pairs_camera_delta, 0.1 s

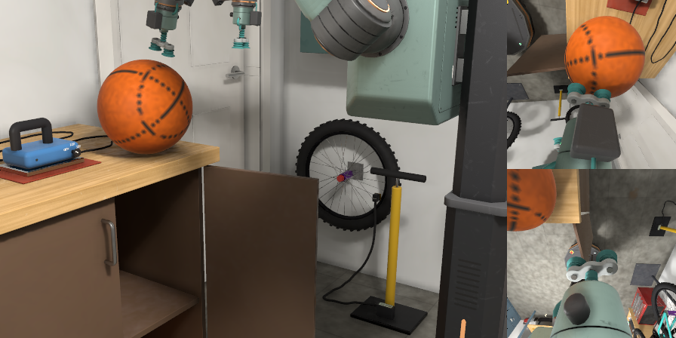R -33 -321 1623, -6 97 24, 35 -20 91, 40. L -222 -282 1475, -19 89 41, -73 -41 54, 40. Camera 1260, 0 -96 -26

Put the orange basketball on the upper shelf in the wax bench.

R: position x=+0 y=+0 z=+0 | L: position x=-2 y=+6 z=+5
